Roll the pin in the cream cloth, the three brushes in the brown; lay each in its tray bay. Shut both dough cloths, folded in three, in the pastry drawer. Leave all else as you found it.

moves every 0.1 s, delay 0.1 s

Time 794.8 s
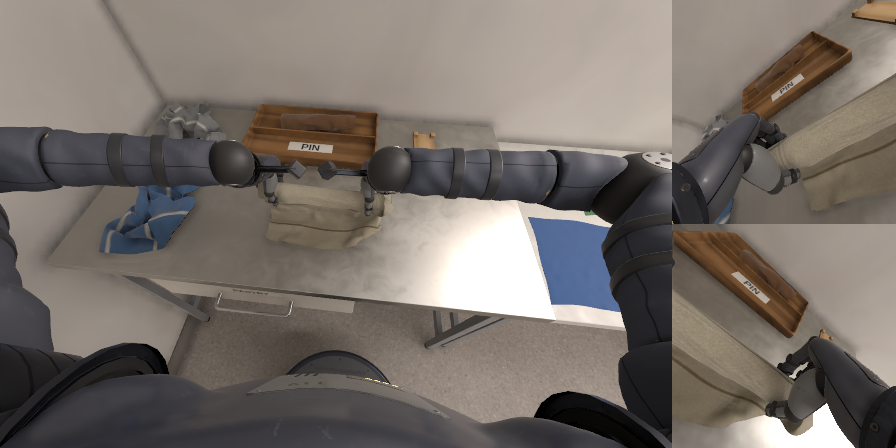C557 R521624350500600499506501600036t514504624i524555627m509554628r487555622l473554609e598564304 L466624354500600500494500400029t518481624i521437626m504437627r488437622l473445610e390552303 E506557

R503518515 L501518515
R503518515 L500518515e509507507
R503517516 L500518515e509505507
R503517516 L500518516
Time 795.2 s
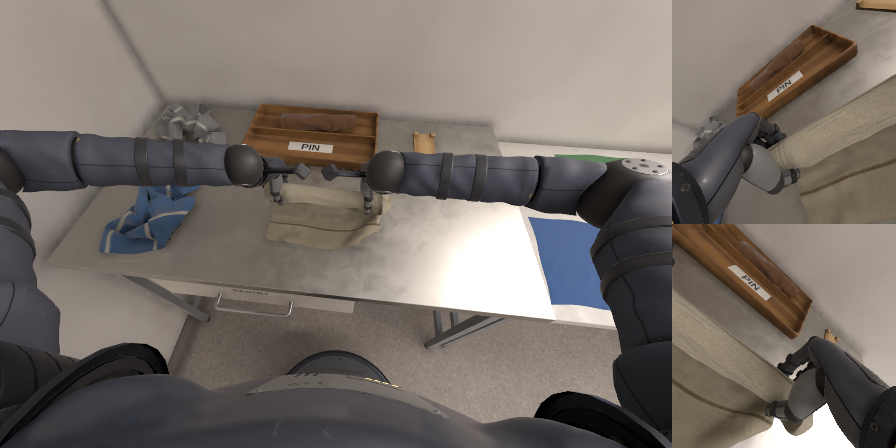C557 R522632357500600499506501600036t514504624i524555627m509554628r487555622l473554609e596567304 L466632360500600500494500400029t518481624i521437626m504437627r488437622l473445610e393555306 E506557

R503517516 L501518516
R503516516 L501517516
R503515517 L500515517
R503513518 L501514518
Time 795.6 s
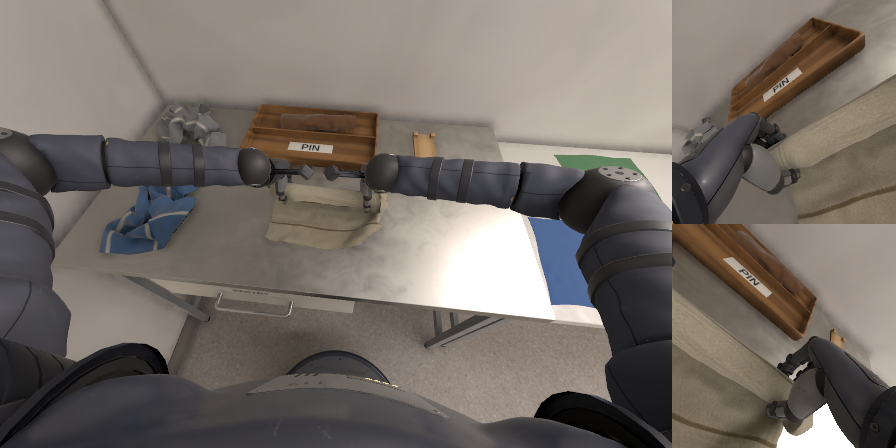C557 R523640364500600499506501600036t514504624i524555627m509554628r487555622l473554609e593571305 L467640367500600500494500400029t517481624i521437626m504437627r488437622l473445610e398559309 E506557

R503512519 L501512519
R503510520e490502504 L501511520
R503508521 L501509520e513502508
R503505518 L501505517
